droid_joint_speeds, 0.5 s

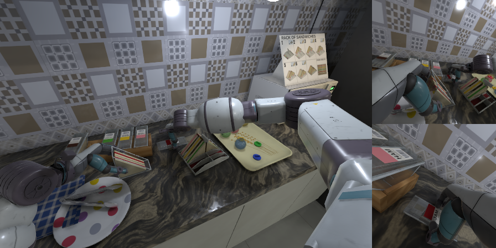R joints 98 60 -98 102 43 -57 75, 763 -353 7, 1 2 -100, 97 -26 1, 26, tips 24 26 134, 25 90 134, 8 55 79. L joints 51 28 -34 121 51 -69 59, 620 -64 158, -16 -71 -69, -98 21 1, 51, tips 23 -22 153, 30 -94 155, 6 -94 154. Torso joints 500. Base. Head -34 35. Camera 175 -49 596, 68 -46 -57, -56 -83 0

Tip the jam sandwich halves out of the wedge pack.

[0.00, 0.00, 0.00, 0.00, 0.00, 0.00, 0.00, 0.75, -0.004, -0.047, 0.014, -0.006, 0.041, 0.014, 0.000, 0.000, 0.000, 0.00, 0.00, 0.00, 0.00, 0.00, 0.00, 0.00, 0.69, -0.003, 0.000, 0.002, 0.000, 0.000, 0.000, 0.000, 0.000, 0.000, 0.000, 0.000, 0.000, 0.000, 0.00, 0.00]
